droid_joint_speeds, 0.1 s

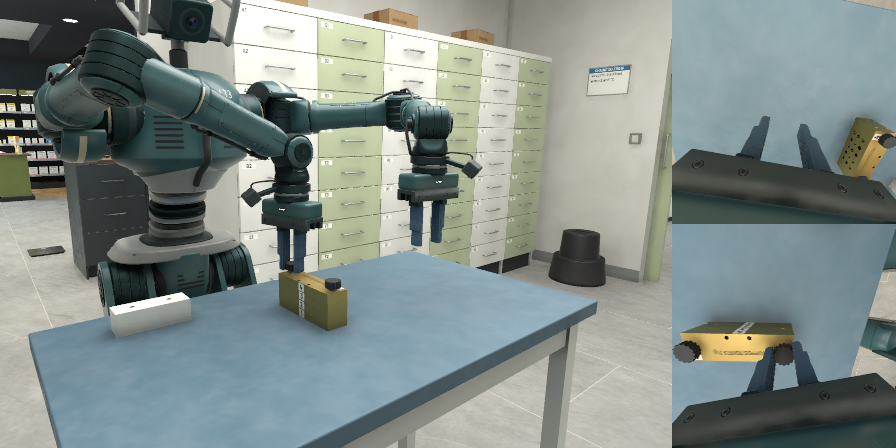R joints 101 -2 -112 96 -81 67 -11, 355 73 80, 0 -1 -100, -97 -26 0, 25. L joints 96 50 -101 91 -86 83 -144, 503 277 130, 0 0 -100, -7 -100 0, 40. Torso joints 428. Base. Camera 1056 -373 320, -77 61 -19, 62 79 0

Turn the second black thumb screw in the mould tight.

[0.11, -0.03, -0.11, 0.02, 0.09, -0.14, 1.94, 0.87, 0.00, 0.00, 0.00, 0.00, 0.00, 0.00, 0.00, 0.64, 0.001, 0.000, 0.000, 0.00]
